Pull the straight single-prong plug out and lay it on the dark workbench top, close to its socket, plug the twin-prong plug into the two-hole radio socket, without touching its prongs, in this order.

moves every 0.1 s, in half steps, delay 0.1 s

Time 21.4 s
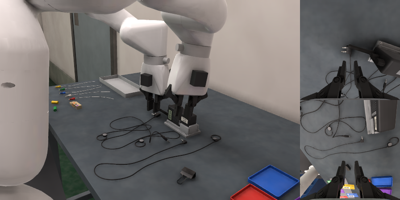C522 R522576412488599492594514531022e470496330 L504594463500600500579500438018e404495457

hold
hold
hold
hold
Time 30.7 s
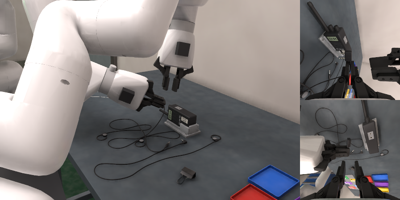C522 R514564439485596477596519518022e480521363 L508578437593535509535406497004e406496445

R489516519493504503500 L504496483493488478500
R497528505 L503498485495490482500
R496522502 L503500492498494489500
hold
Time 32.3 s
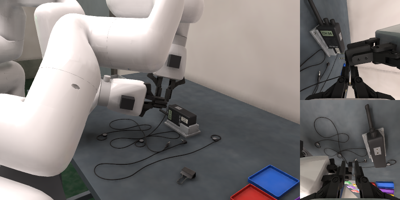C522 R510576443483595475597521515022e480521363 L509577434596521515521402503004e415501439

hold
hold
hold
hold
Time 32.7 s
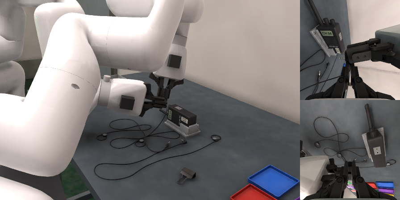C522 R510576443483595475597521515008e480521363 L509577434597521516521402503004e415501439

hold
L500500500500500500512
hold
hold
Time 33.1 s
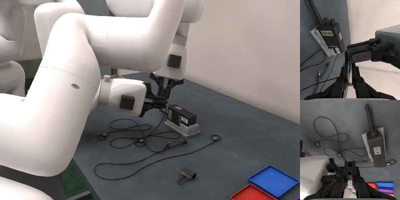C522 R510576443483595475596521515008e480521363 L509577434596521516521402503018e415501439

hold
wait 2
R523504506501496498500
R544506514502490497500
R548502521505476489500
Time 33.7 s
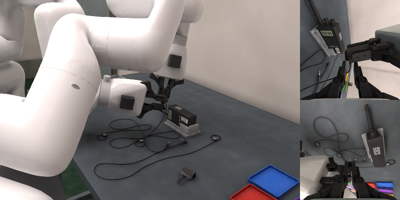C522 R513576444485596475596520518008e482525365 L509577434597521515521402503018e415501439

R534494528508460481500
R523486533510454478500
R527492528509458480500
R521498519509468484500
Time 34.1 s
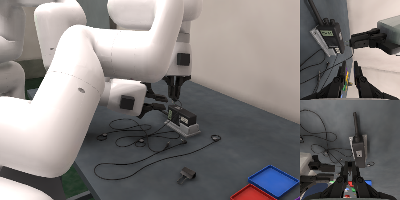C522 R521575450503598478589507544008e480525366 L509577434597521515521402503018e415501439

R509504516505480489500 L500500500
R502514508503490495500
R501520503501496498500
R501514498
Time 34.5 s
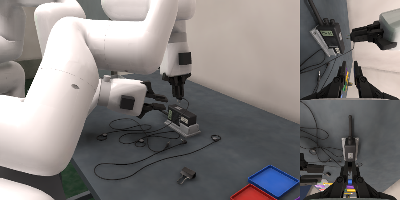C522 R523577452511598482583501556008e478522364 L509577434596521516521402503018e415501439

R499504502
hold
hold
R500506500
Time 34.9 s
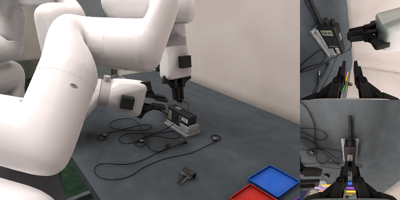C522 R523578452511598483583500556008e478521364 L509577434597521515521402503018e415501439

R500510500
R500512500
R500510500
R500508500
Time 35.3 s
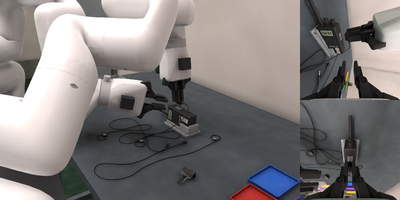C522 R523581452511598483583500556008e478521364 L509577434597521515521402503018e415501439

R500508500
R500508500
hold
hold
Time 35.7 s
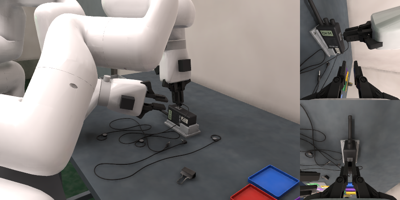C522 R523581452512598483583500556008e478521364 L509577434597521515521402503018e415501439

R500510500
R500516500
R500520500
R500522500
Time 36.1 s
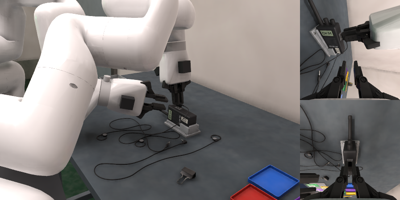C522 R523583452512598483583500556008e478521364 L509577434597521516521402503018e415501439

R500526500
R500530500
hold
hold
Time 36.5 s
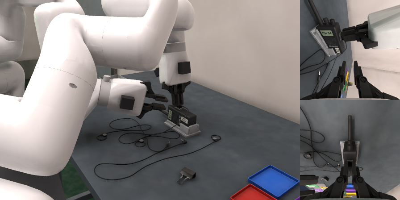C522 R523584452512598483583500556008e478521364 L509577434597521515521402503018e415501439

R500514500
R500508500
R500502500
R500496500
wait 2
R500496500500500500517
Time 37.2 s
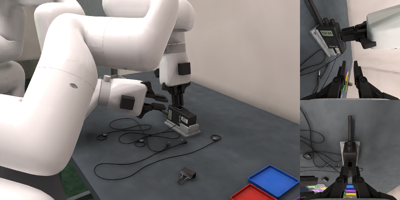C522 R523584452512598483583500556008e478521364 L509577434597521515521402503018e415501439

hold
hold
hold
hold
